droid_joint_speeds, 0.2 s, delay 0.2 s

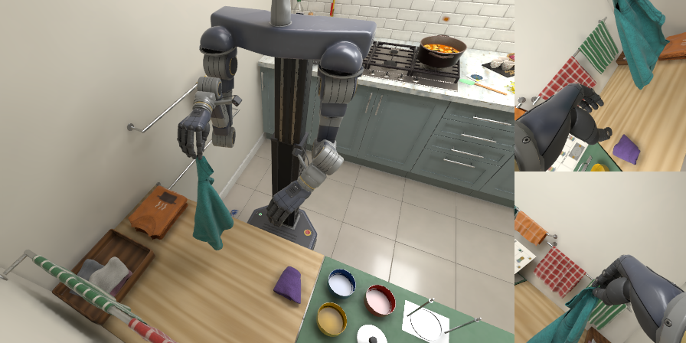R joints -5 15 -13 144 -1 -84 4, 419 -90 1366, 60 16 -78, 75 21 62, 0, tips 15 38 125, 23 50 126, 4 48 125, -13 47 122, -28 49 109. L joints 18 -1 -5 125 33 -88 -38, 392 164 1166, 15 -11 -98, -81 56 -19, 47, tips 15 -16 125, 21 -78 125, 4 -78 125, -13 -78 122, -28 -80 109. Torso joints 842. Base. Camera 821 334 1899, -58 -33 -75, -44 90 -6

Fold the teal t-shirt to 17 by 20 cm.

[-0.11, 0.00, -0.09, 0.09, -0.19, -0.08, 0.07, 1.00, 0.000, 0.000, 0.000, 0.000, 0.000, 0.000, 0.000, 0.000, 0.000, 0.000, 0.000, 0.000, 0.000, 0.000, 0.000, 0.06, -0.08, 0.06, 0.09, 0.09, -0.04, -0.09, 0.51, 0.000, 0.000, 0.000, 0.000, 0.000, 0.000, 0.000, 0.000, 0.000, 0.000, 0.000, 0.000, 0.000, 0.000, 0.000, 0.000, 0.011, -0.006, 0.00]
